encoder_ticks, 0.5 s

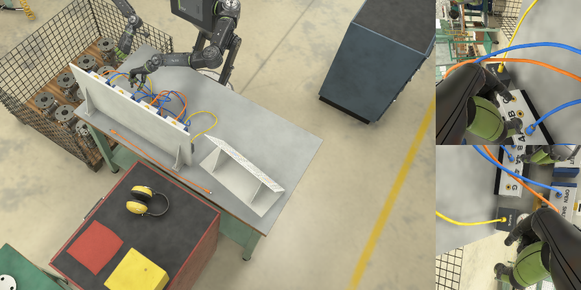R joints 72 66 -100 133 5 -67 31, 461 -260 935, 53 -53 -67, 71 70 0, 17, tips 15 24 124, 15 69 126, 7 44 74, -10 40 66, -21 39 59. L joints 87 19 -108 92 45 -32 -4, 565 -47 923, 66 7 -75, -1 100 8, 17, tips 15 -24 124, 15 -69 126, 7 -43 74, -10 -41 66, -21 -39 59. Torso joints 445. Base. Camera 1389 955 2550, -42 -24 -88, -54 84 3
2873,2794,906,3565,2109,1286,2397,17,15,24,124,15,69,126,7,44,74,-10,40,66,-21,39,59,3043,2263,820,3089,2559,1683,2006,17,15,-24,124,15,-69,126,7,-43,74,-10,-41,66,-21,-39,59,445,0,0,2048

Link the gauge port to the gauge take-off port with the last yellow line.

2872,2794,906,3563,2109,1288,2397,18,16,24,124,16,69,125,7,44,74,-10,40,66,-21,39,59,2955,2243,907,3317,2355,1303,2359,17,15,-25,125,15,-69,126,6,-44,74,-10,-41,66,-21,-39,59,445,0,0,2048
